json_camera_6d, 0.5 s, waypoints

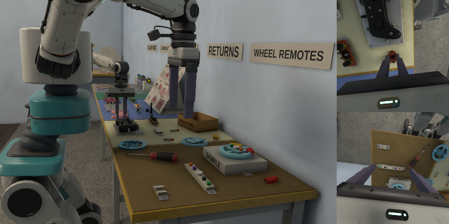R 33 -11 819, -3 98 22, -27 -22 94, 128. L -237 38 1466, -4 98 21, -96 2 -28, 23. Base. Camera 379, 4 -98 -22
{"right": {"position": [0.033, -0.011, 0.819], "rotation": [-0.963, 0.025, -0.270, -0.269, -0.216, 0.939], "gripper": 0.128}, "left": {"position": [-0.237, 0.038, 1.466], "rotation": [0.281, 0.215, -0.936, -0.959, 0.024, -0.282], "gripper": 0.023}, "base": [0.000, 0.000, 0.000]}

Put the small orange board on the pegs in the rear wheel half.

{"right": {"position": [0.033, -0.011, 0.819], "rotation": [-0.962, 0.025, -0.270, -0.269, -0.215, 0.939], "gripper": 0.128}, "left": {"position": [-0.237, 0.040, 1.467], "rotation": [0.288, 0.213, -0.933, -0.957, 0.027, -0.289], "gripper": 0.009}, "base": [0.000, 0.000, 0.000]}
